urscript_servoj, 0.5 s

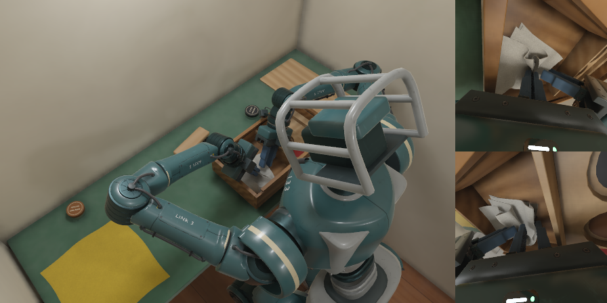R joints 77 54 -78 131 -76 69 -100, 300 -76 35, -18 51 -84, -16 -86 -48, 20. L joints 111 29 -111 123 -62 43 -95, 299 -24 43, -19 -48 -85, 14 -87 46, 3. Torso joints 263. Base. Camera -132 481 1013, 45 -41 -80, -69 -72 -2
servoj([1.3526, 0.9340, -1.3600, 2.2800, -1.3240, 1.2062, -1.7387]) # right
rq_move(208) # right
servoj([1.9428, 0.4998, -1.9435, 2.1429, -1.0874, 0.7538, -1.6662]) # left
rq_move(248) # left
set_torso([0.263])
set_base([0.000, 0.000, 0.0000])

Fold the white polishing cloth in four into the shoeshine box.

servoj([1.4687, 1.0654, -1.2464, 2.2661, -1.0993, 1.3747, -1.8101]) # right
servoj([2.0027, 0.1426, -1.9005, 1.8500, -0.9239, 1.1190, -1.6509]) # left
rq_move(253) # left
set_base([0.000, 0.000, -0.0001])
